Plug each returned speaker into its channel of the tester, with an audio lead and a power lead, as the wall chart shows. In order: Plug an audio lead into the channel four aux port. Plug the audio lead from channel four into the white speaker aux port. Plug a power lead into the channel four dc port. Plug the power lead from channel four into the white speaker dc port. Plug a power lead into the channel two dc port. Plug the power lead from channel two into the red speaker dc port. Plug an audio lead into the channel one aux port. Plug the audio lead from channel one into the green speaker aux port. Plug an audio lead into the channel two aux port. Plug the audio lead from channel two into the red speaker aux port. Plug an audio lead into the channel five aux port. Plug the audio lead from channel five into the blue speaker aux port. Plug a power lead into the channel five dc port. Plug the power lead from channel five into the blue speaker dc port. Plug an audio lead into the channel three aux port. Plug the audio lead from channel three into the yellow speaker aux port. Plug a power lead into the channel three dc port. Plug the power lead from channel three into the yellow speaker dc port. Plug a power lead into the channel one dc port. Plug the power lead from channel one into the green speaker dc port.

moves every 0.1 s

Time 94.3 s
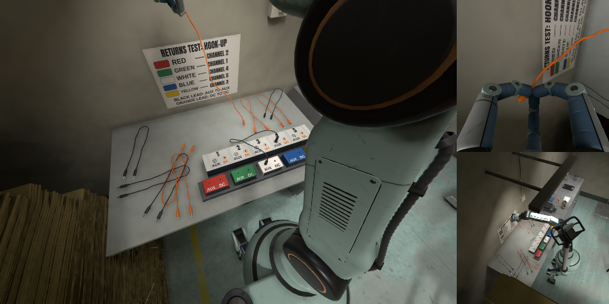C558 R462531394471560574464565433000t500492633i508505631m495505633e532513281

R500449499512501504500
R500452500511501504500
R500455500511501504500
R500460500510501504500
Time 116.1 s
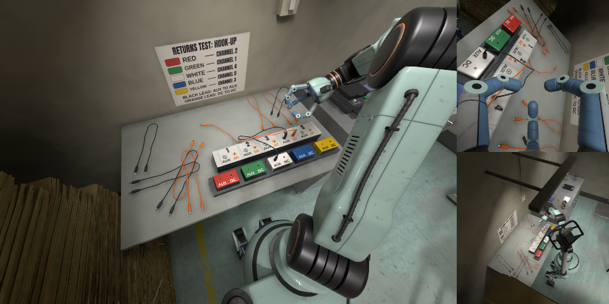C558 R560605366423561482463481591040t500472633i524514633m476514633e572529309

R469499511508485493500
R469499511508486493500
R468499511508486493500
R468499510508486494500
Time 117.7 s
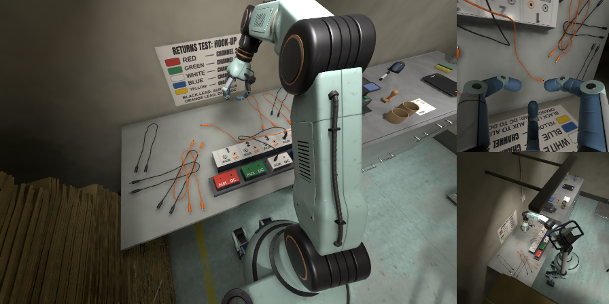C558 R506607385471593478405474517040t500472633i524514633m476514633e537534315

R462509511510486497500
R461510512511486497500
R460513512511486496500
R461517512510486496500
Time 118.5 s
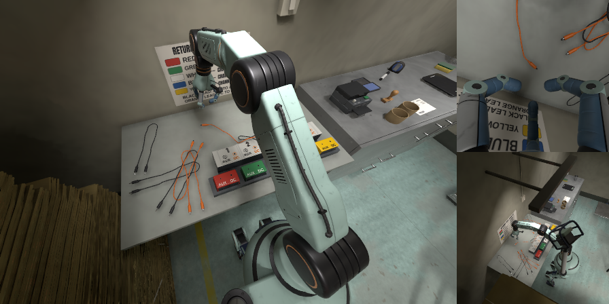C558 R475623395490599496405489469040t500472633i524514633m476514633e518550321

R491541503504489493500
R493535502503492495500
R496528501502495497500
R498521500
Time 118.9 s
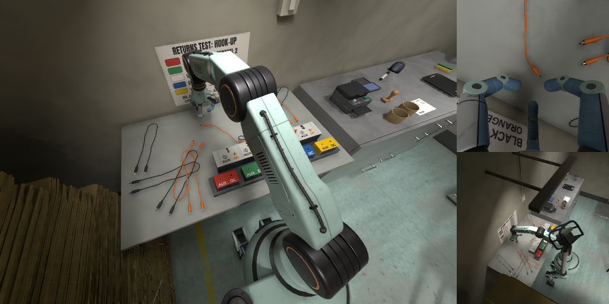C558 R472639397499600500410499456040t500472633i524514633m476514633e512557323

R500512500
R500504500500500500500
hold
hold
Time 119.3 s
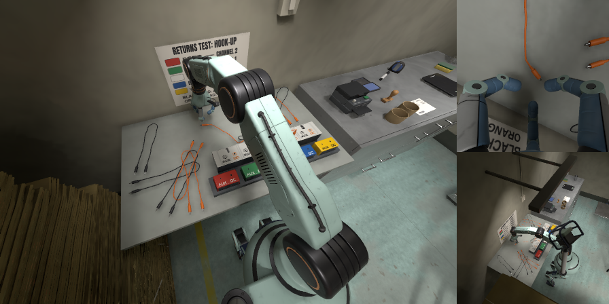C558 R471644397500600500411500455040t500472633i524514633m476514633e512559324

R503507500t500505500i496497500m504497500
R506515500
R508520500t500505500i496497500m505497500
R509522500t500503500i496497500m504498500
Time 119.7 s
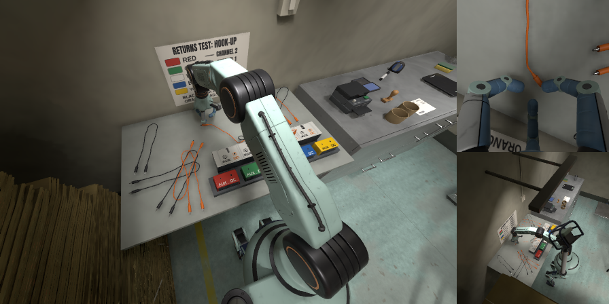C558 R474649397500600500411500455031t500476633i521512633m480512633e512559325

R508522500t500503500
R506521500500501500500t500503500
R504518500t500504497i493497496m507496496
R503515500t500501500i499500500m501500500
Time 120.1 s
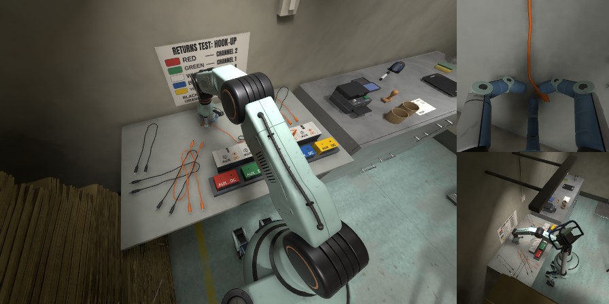C558 R476659397500600500410500456021t500481631i516509631m485509631e513562326

R501512500
R500509500
hold
Rm499500500
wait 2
R500502500
R500503500
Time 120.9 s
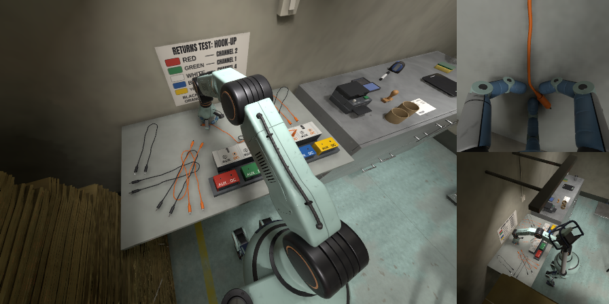C558 R476662397500600500410500456023t500480632i517510632m483510632e513564327

Ri501501501
hold
Ri502501501
Rm499500501
Rt500504501i497498501m504498501
hold
R501503500t500504500i496498500m504498500
Rt500504500i496498500m504497500
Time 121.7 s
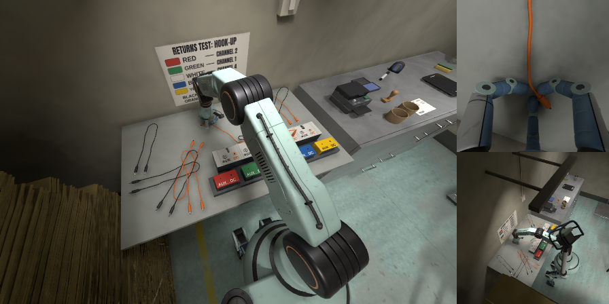C558 R477662397500600500410500456016t500484632i514508632m487508632e513564327

Rt500504500i496498500m504497500
Ri496498501
Rt500504501i499499501m504498501
Ri501500501m504498501
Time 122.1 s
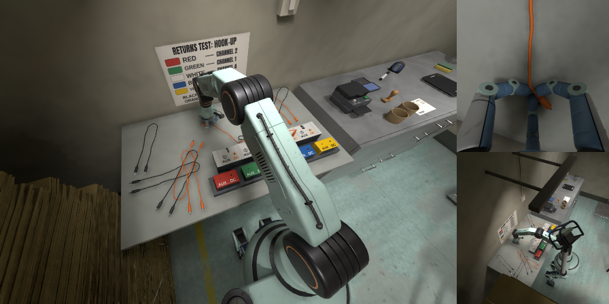C558 R477662397500600500410500456008t500488632i511507632m490505632e513564327

Rt500504500m500501500
Rt500505500
Rt500505500
Rt500505500i501500500
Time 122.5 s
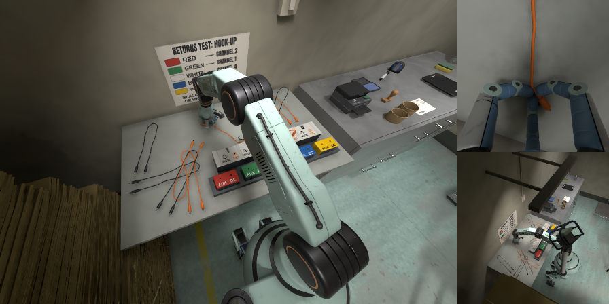C558 R477662397500600500410500456005t500493632i511507632m490505632e513564327

Rt500505500
Rt500505500
Rt500505500
Rt500505496i493494495m507495495
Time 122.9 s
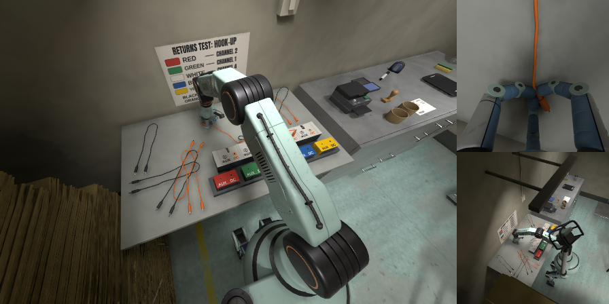C558 R477662397500600500410500456004t500497633i512509632m490507632e513564327

Rt500510491i485489488m515490488
Rt500514487i479486482m521487481
Rm519489483
Ri481487483
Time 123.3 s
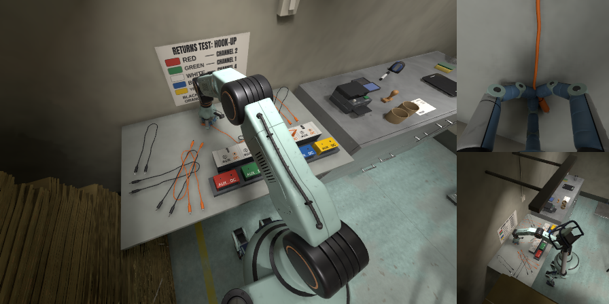C558 R477662397500600500410500456000t500498631i509508631m492505631e513564327

hold
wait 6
R499499500
R499495500
R500491500
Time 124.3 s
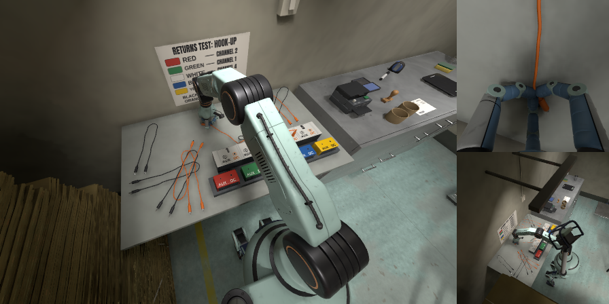C558 R477661397500600500410500456000t500498631i509508631m493505631e513563327

R500488500t500511492i485489488m515491488
R500486500t500508495i490492493m510494493
R500484501t500506496i492493494m509495494
R500483501t500507495i491493493
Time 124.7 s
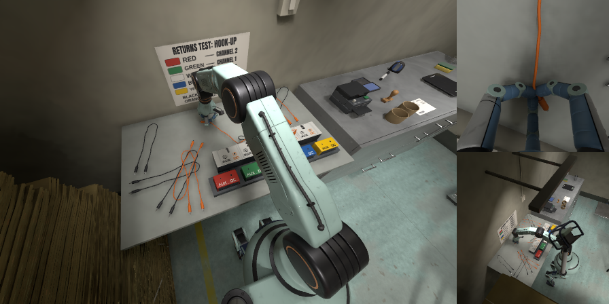C558 R477655397500600500410500456000t500497632i510507632m492504632e513560326

R500485500
R500491500
hold
hold
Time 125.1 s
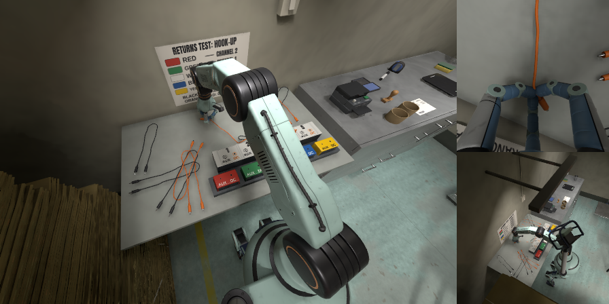C558 R477651397500600500410500456000t500497632i510507632m492504632e514559325

hold
R502490499t500509493i488492491m511493491
R503480498500502501500i488491490m512493490
R504474497499507503500t500510493
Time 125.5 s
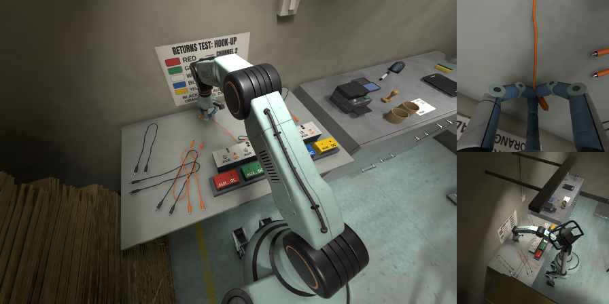C558 R477647397499600500410499457000t500497632i510507632m492504632e515556324

R505473497498511505500
R505470497497514506500
R506466497497515507500
R508464496497516508500
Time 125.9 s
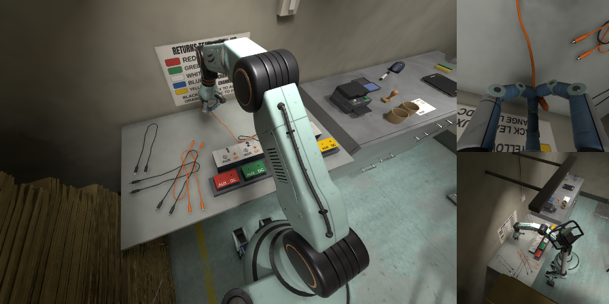C558 R480632395489599498403489478000t500498632i510507632m492504632e520548321

R510466494496517508500
R512466493495517507500
R514468492494516507500
R516471490494516507500
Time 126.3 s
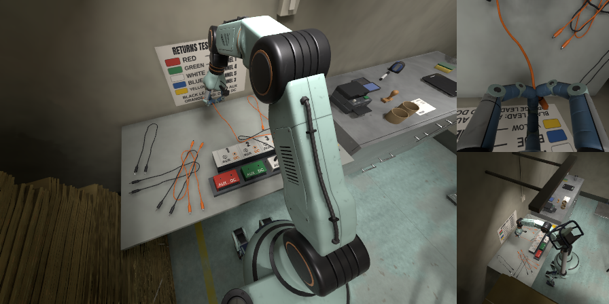C558 R485618391477597495403477504000t500498632i510507632m492505632e527538316

R518474488493516506500
R521478487492516505500
R522481486492516505500
R522484485492516505500
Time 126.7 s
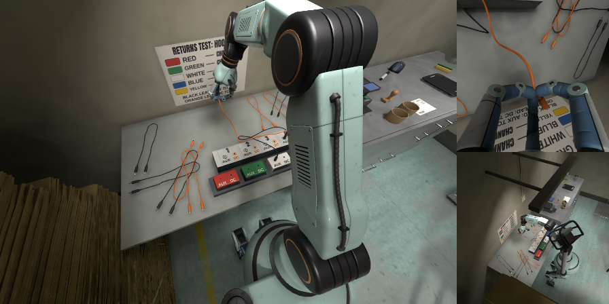C558 R493608385467594492409471530000t500498632i510507632m492505632e534530310

R523486485491516505500
R523489485491516504500
R523490485491516504500
R523492485491515504500
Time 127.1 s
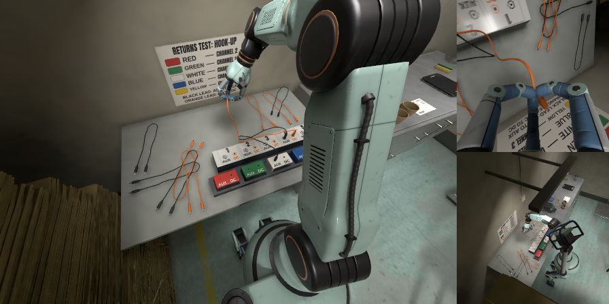C558 R503603378459590489421471555000t500498632i510507632m492505632e540524304

R524493485490515504500
R523495485490515504500
R523496485491516504500
R522497485491515504500
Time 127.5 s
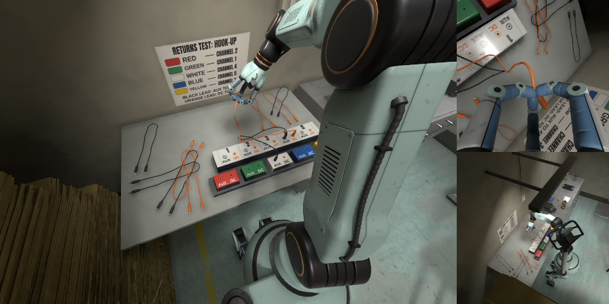C558 R512601372450586488439475575000t500498632i510507632m492505632e546519299

R522498485490515504500
R522499486490515504500
R521500486490515504500
R521500486490515504500i487491490
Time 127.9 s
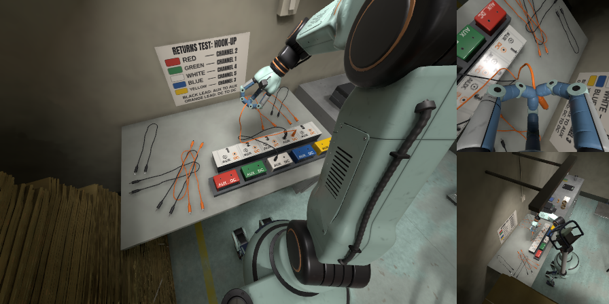C558 R521601365442581488459484590000t500498632i510507632m492505632e550517294

R521501486490515505500
R520501486491515505500
R520501486490515504500
R519502486490515504500
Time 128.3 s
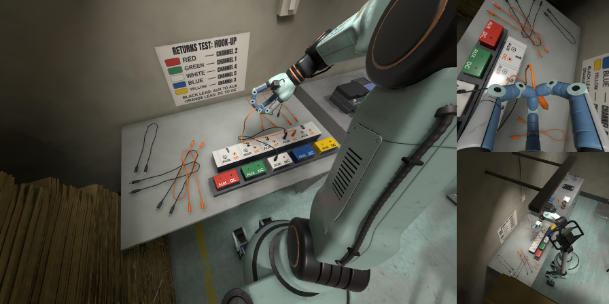C558 R530601359434575491482495598000t500498632i510507633m492505632e553515291

R519502487491515505500
R519502487491515505500
R519502487491515505500
R518502487491515505500
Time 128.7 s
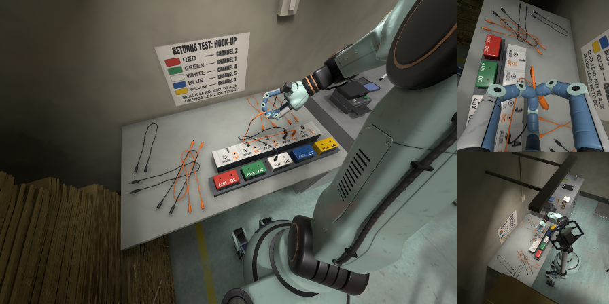C558 R538602354427568498505507600000t500498632i510507633m492505632e556513287

R517503487491515506500
R517503487491515506500
R517503488491515506500
R517503488491515506500
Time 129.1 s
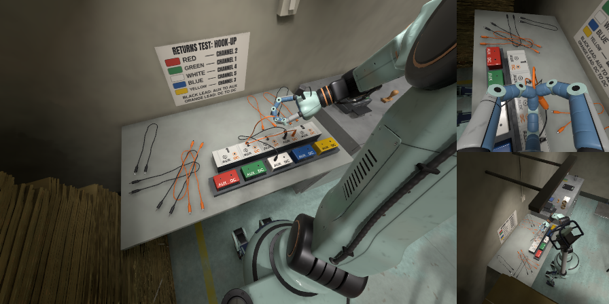C558 R544602349422562506523520595000t500498632i510507633m492505632e559513285

R517504488492515506500
R516504488492515506500
R516504488491515507500
R515505489491514507500
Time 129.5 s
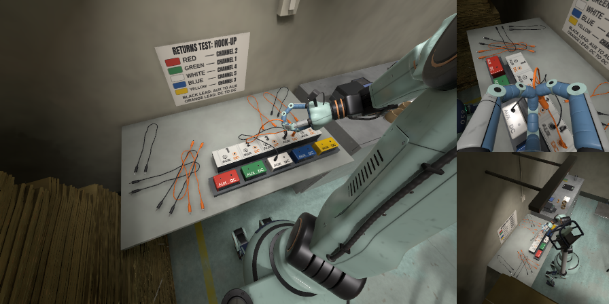C558 R552604344418554518543537582000t500498632i510507633m492505632e562512283

R515506489492514507500
R514507490492514508500
R513509490491514509500
R510512492490513509500
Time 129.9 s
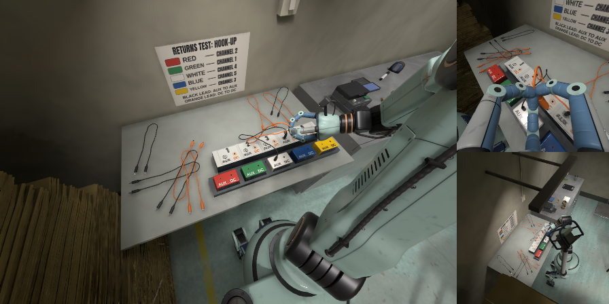C558 R557607340417548528552550569000t500498632i510507633m492505632e566513284

R508513494491511509500
R505509496494506506500
R502504499498502502500
hold
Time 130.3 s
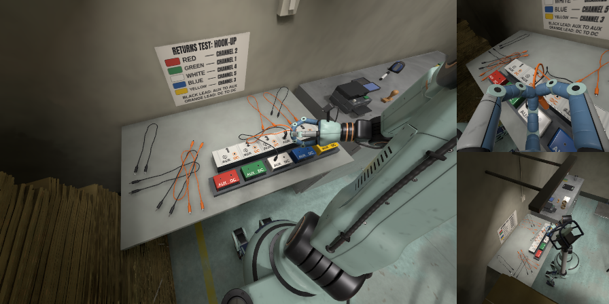C558 R559610339416543533554561558000t500498632i510507633m492505632e571515286

R499500500
hold
R500501499499501500500
R502506498496504504500
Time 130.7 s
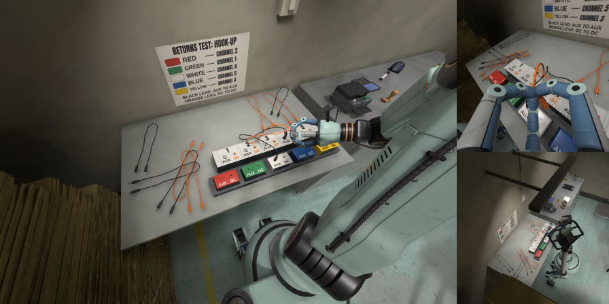C558 R559611339416543534554562557000t500498632i510507633m492505632e571515286

R504513497493508509500
R505517497491510511500
R504518497490510511500
R502516497491508510500
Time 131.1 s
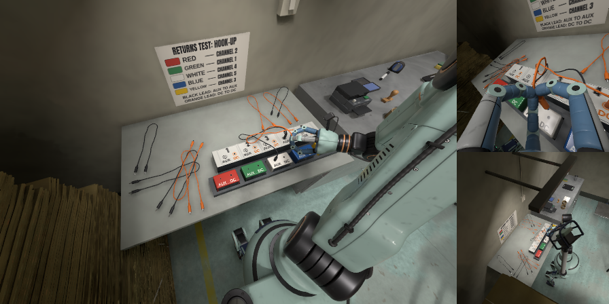C558 R560617338415535539551575542000t500498632i510507633m492505632e578519291

R502515498492506509500
R501517499495504505500
R500518500498502502500
R499512500
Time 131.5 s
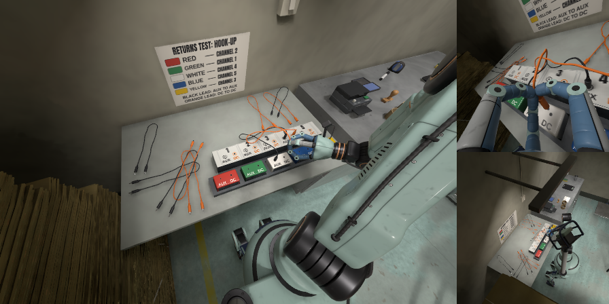C558 R561624337415531542546582533000t500498632i510507633m492505632e585525296

R500505500
hold
hold
R502504498
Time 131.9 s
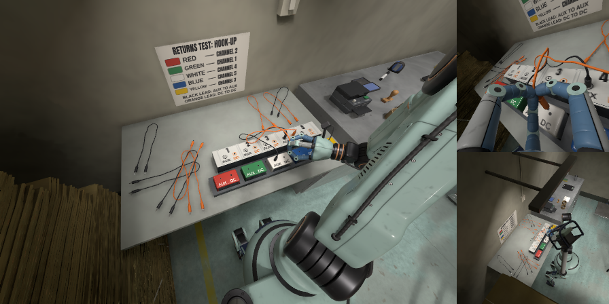C558 R561625337415531542546582533000t500498632i510507633m492505632e586526297

R504508496
R501510496
R497512498
R494512499
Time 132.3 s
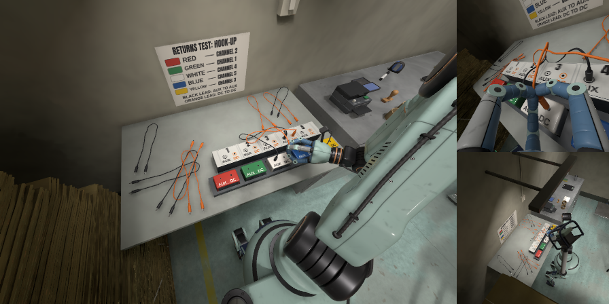C558 R561630336415531542546582533000t500498632i510507633m492505632e589528299

R494511500
R496510500
R497509500
R497507500
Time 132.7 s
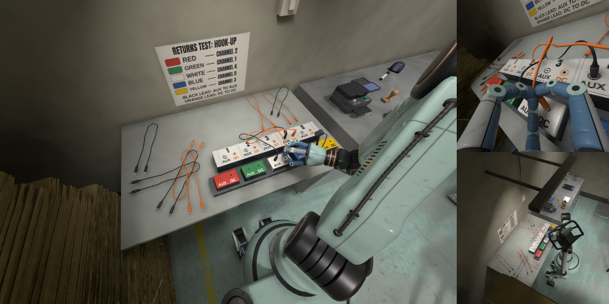C558 R559634336415531542546582533000t500498632i510507633m492505632e590532302

R498505500499500500500
R501502499496501498500
R504500498494502496500t500511492i485491488m514492489
R505499498493502495500t500513490i483490485m516490486
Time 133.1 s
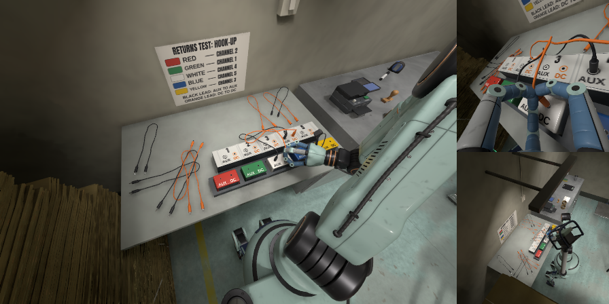C558 R560635335417536542549583527000t500498632i510506633m493505632e589530301

R505499498492502495500t500514488i481488482m518489483
R505500498492502494500t500516486i478487479m520488480
R505500499492502495500i479488480m520488481
R503500499495501497500t500513489i482489484m517490485
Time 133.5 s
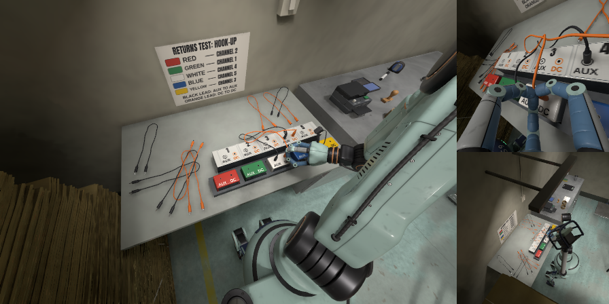C558 R562635335421546540556581517000t500498632i510506632m493505631e585525297

Rt500511492i485491488m514491489
Rt500509494i488493491m511493492
Rt500506496i492495494m507495495
Rt500504497i495497496m504497497
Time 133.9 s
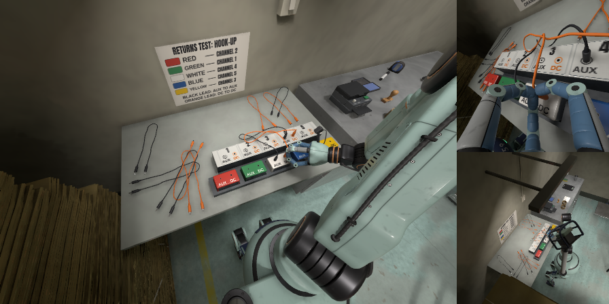C558 R562635335421547539556581516000t500497633i510506633m493505632e584525296

R500503500
R500505500t500504497
R500507500
R500508500t500506497i493497495m506497496
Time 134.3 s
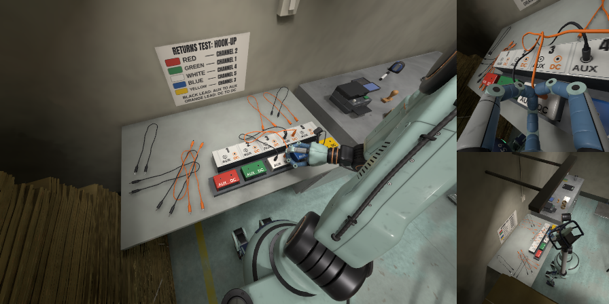C558 R562636335421547539556581517001t500496632i511505633m492504632e585526297

R499508500i492497495m507497496
R499508500t500507496i491497494m507496495
Rt500508496i491496494m508496495
Rt500509495i490496493m509496494
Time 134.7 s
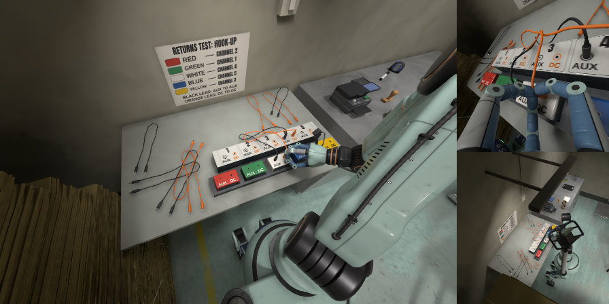C558 R562638334421547539556581516001t500496632i511505633m492504632e586527298

hold
Rt500510494i489495492m510495493
Ri488495491m511495492
Rt500511494i487494491m511494492
R500505500t500511493i487494490m512494491
R500506500t500512493i486494490
Rt500512492i485493489m513494490
Rt500513492i485493488m513494489
Rt500513491m514493488
Rt500514491i484493487m515493488
hold
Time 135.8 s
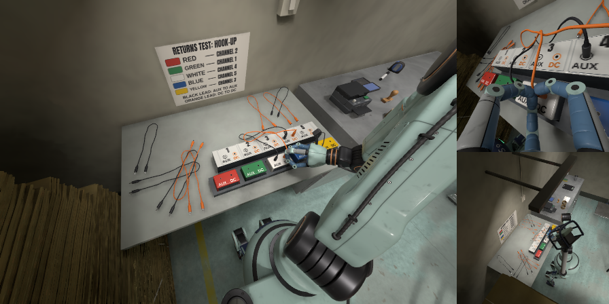C558 R562638335421547539556581517000t500496632i511504633m493503632e586527299

R499503500t500505495i490496492m508497493
R499500500t500490500i503504498m494505499
Rt500479502i512509500m484510501
R500501500t500478503i514511501m484511502
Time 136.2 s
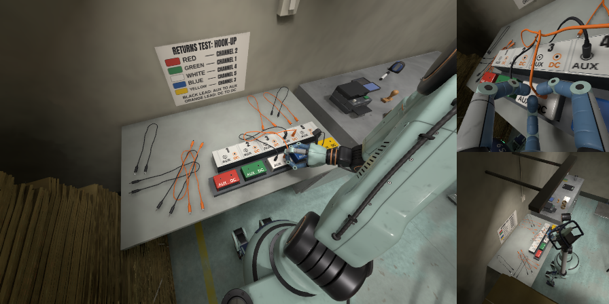C558 R562638334421547539556581516020t500482633i517509632m485508632e586527298

Rt500482502
Rt500493499i505503500
Rt500499499i501501500
R501499499t500501499
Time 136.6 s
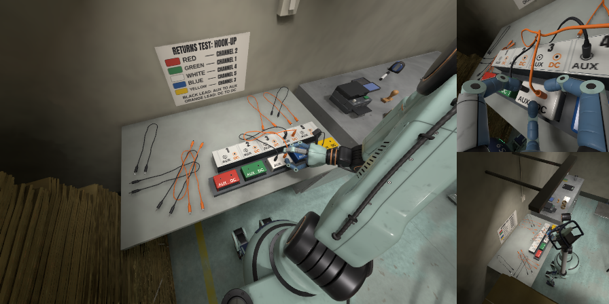C558 R562638334421547539556581516040t500471633i524514633m476514633e586527298

R504494498
R509487496
R513480495
R513474496
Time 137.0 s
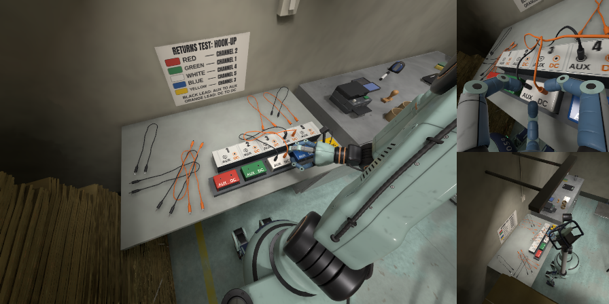C558 R566633333421547539556581516040t500472633i524514633m476514633e585524294

R510469500499498497500
R506466504499496493500
R502467507499494489500
R499469510498492486500
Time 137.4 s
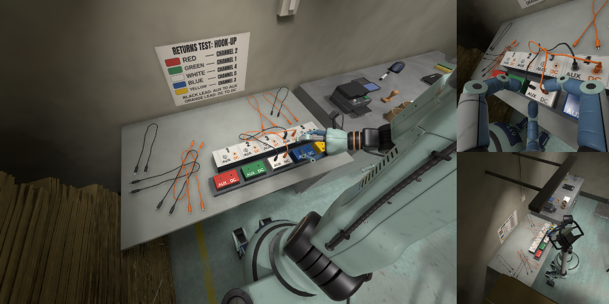C558 R569617334425558533565574519040t500472633i524514633m476514633e573515285

R496472516498490485500
R493476522498490485500
R491480527497490485500
R490483531496490485500
